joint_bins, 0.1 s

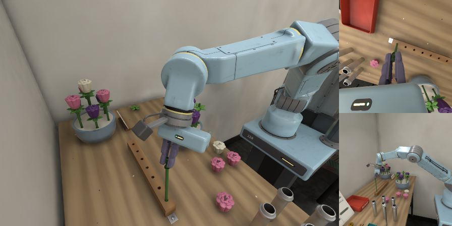R joints -24 49 -48 67 31 76 103, 737 47 196, 31 18 -93, 49 -87 0, 7. Torso joints 503. Base. Camera 870 260 482, -45 -71 -54, -85 52 3

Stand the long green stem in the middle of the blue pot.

130 125 127 120 121 138 130 21 128 128 128 128
